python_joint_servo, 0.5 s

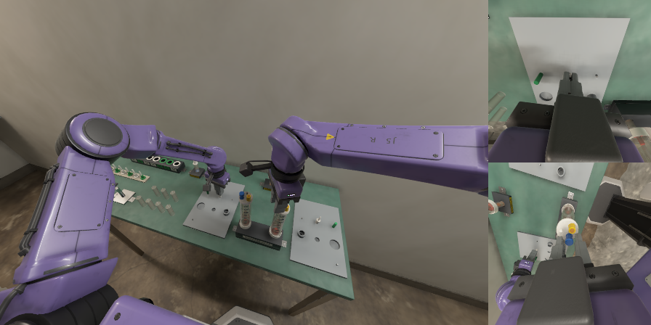R joints 135 19 67 106 103 90 -66, 396 -4 259, 0 0 -100, -92 -38 0, 22. L joints 123 27 26 91 -37 -57 35, 542 243 45, 0 0 -100, -22 -98 0, 4. Torso joints 782. Base. Camera 130 21 645, 71 19 -68, 25 -97 0
right.servo_j([2.355, 0.326, 1.176, 1.848, 1.801, 1.578, -1.151])
right.gripper.move(0.022)
left.servo_j([2.144, 0.468, 0.458, 1.597, -0.640, -0.993, 0.613])
left.gripper.move(0.004)
torso.move(0.782)
base.move(0.000, 0.000, 0.000)

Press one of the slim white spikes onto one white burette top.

right.servo_j([2.397, 0.387, 1.172, 1.803, 1.791, 1.683, -1.439])
left.servo_j([2.253, 0.464, 0.491, 1.639, -0.569, -1.101, 0.669])
left.gripper.move(0.000)
torso.move(0.781)
